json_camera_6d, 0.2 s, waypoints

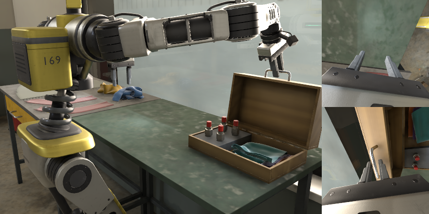R 404 -122 1052, 35 79 50, -71 57 -41, 19. L -175 -109 1368, 1 96 28, -83 17 -53, 60. Base. Camera 1207, -1 -96 -28
{"right": {"position": [0.404, -0.122, 1.052], "rotation": [0.611, 0.212, -0.763, -0.711, 0.571, -0.410], "gripper": 0.019}, "left": {"position": [-0.175, -0.109, 1.368], "rotation": [0.558, 0.223, -0.799, -0.829, 0.165, -0.534], "gripper": 0.060}, "base": [0.000, 0.000, 0.000]}

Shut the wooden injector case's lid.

{"right": {"position": [0.404, -0.122, 1.052], "rotation": [0.610, 0.213, -0.763, -0.712, 0.570, -0.410], "gripper": 0.016}, "left": {"position": [-0.175, -0.109, 1.368], "rotation": [0.558, 0.223, -0.799, -0.830, 0.165, -0.534], "gripper": 0.060}, "base": [0.000, 0.000, 0.000]}
